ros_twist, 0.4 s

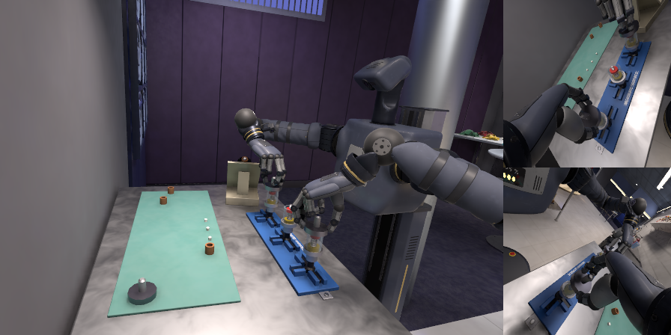R 407 -32 998, -2 20 -98, -34 92 20, 32, tips 16 21 124, 25 73 126, 6 63 123, -11 43 56, -22 42 51. L 414 239 990, 0 0 -100, -76 64 0, 43, tips 15 -17 125, 25 -74 125, 6 -76 125, -10 -43 56, -22 -42 51. Base. Camera 777 749 1281, -35 -90 -27, -94 34 8

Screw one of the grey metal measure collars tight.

right_twist: {linear: {x: 0.001, y: 0.000, z: -0.006}, angular: {x: 0.00, y: 0.00, z: 0.00}}
right_gripper: {position: 0.018}
right_thumb: {thumb_x: -0.003, thumb_y: -0.019, thumb_z: 0.004}
right_index: {index_x: 0.002, index_y: 0.017, index_z: 0.003}
right_middle: {middle_x: 0.000, middle_y: 0.002, middle_z: 0.001}
right_ring: {ring_x: 0.000, ring_y: 0.000, ring_z: 0.000}
right_little: {little_x: 0.000, little_y: 0.000, little_z: 0.000}
left_twist: {linear: {x: 0.000, y: 0.000, z: 0.000}, angular: {x: 0.00, y: 0.00, z: 0.00}}
left_gripper: {position: 0.028}
left_thumb: {thumb_x: 0.000, thumb_y: 0.000, thumb_z: 0.000}
left_index: {index_x: 0.000, index_y: 0.000, index_z: 0.000}
left_middle: {middle_x: 0.000, middle_y: 0.000, middle_z: 0.000}
left_ring: {ring_x: 0.000, ring_y: 0.000, ring_z: 0.000}
left_little: {little_x: 0.000, little_y: 0.000, little_z: 0.000}
cmd_vel: {linear: {x: 0.000, y: 0.000}, angular: {z: 0.000}}
